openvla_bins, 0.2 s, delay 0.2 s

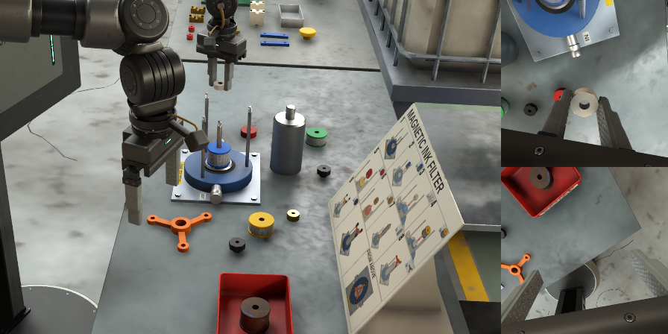R -151 46 1168, -5 85 53, -38 47 -80, 110. L -73 -203 1787, -5 85 53, -86 -31 41, 32. Base. Camera 947, 5 -85 -53

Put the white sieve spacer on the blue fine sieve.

128 128 128 128 128 128 255 130 126 86 128 128 128 0 128 128 128
